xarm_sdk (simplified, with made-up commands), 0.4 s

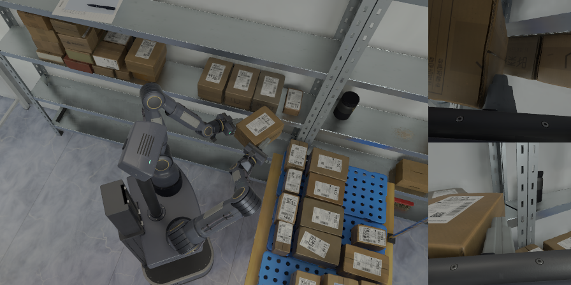R 582 121 1130, 87 49 3, 49 -87 1, 0. L 497 267 1136, 93 15 -34, -19 98 -7, 0. Base. Camera 38 -559 2583, 18 45 -87, 95 -32 2
right.set_servo_cartesian([582.4, 121.0, 1130.0, 24.3, -88.1, -175.0])
right.set_gripper_position(0)
left.set_servo_cartesian([497.5, 267.4, 1136.2, -168.7, 69.4, -158.5])
left.set_gripper_position(0)
base.move(0.0, 0.0, 0.0)

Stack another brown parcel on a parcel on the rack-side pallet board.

right.set_servo_cartesian([570.9, 136.5, 1134.8, 14.9, -87.2, -163.3])
right.set_gripper_position(3)
left.set_servo_cartesian([502.3, 254.4, 1139.1, -167.7, 70.0, -159.6])
left.set_gripper_position(2)
base.move(14.7, -1.7, -2.0)
